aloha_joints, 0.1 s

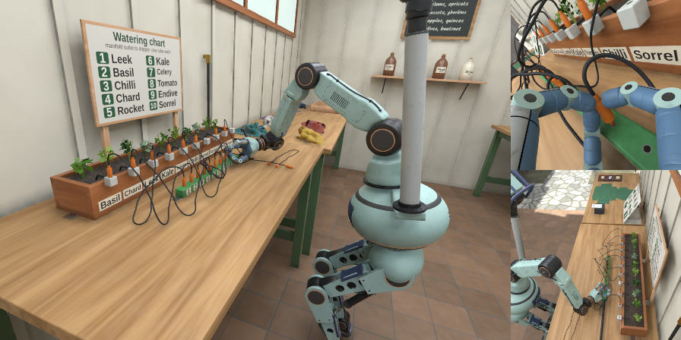R joints 19 45 102 103 80 -7, 574 35 61, 57 81 -13, 35 -38 -86, 6, tips 0 -8 131, 13 8 133, -9 0 132. Torso joints 186. Base. Camera 59 1074 418, 32 -88 -35, -93 -36 6
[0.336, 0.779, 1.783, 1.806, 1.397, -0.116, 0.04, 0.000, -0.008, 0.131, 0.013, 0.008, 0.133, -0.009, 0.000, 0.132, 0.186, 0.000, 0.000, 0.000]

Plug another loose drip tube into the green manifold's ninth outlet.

[0.340, 0.788, 1.780, 1.803, 1.399, -0.120, 0.00, 0.000, 0.000, 0.126, -0.002, -0.001, 0.122, 0.004, -0.002, 0.122, 0.186, 0.000, 0.000, 0.000]
